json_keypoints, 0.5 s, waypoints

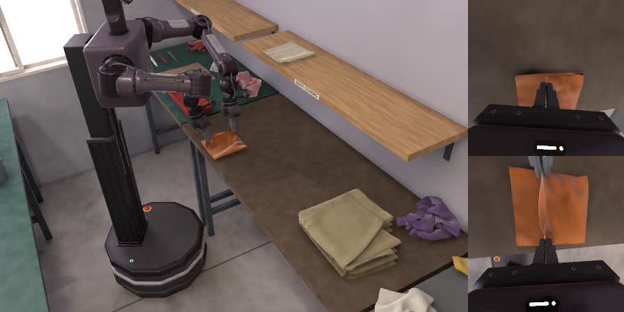R 339 40 50, 27 -7 -96, 55 -81 21, 2. L 453 109 49, 6 -24 -97, 47 -85 24, 2. Base. Camera 621 -1616 1176, -8 80 -59, 100 5 -7
{"right": {"points": [306.9, 48.6, 165.2, 332.7, 49.0, 47.5, 344.9, 30.8, 52.3]}, "left": {"points": [446.6, 137.7, 165.0, 458.6, 99.2, 51.5, 448.2, 118.1, 46.1]}, "base": [0.0, 0.0, 0.000]}

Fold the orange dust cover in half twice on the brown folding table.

{"right": {"points": [295.0, 66.3, 148.1, 322.1, 63.4, 30.6, 335.7, 43.2, 36.9]}, "left": {"points": [438.6, 160.9, 147.3, 453.2, 118.8, 35.4, 443.9, 135.6, 29.7]}, "base": [0.1, -0.1, 0.001]}
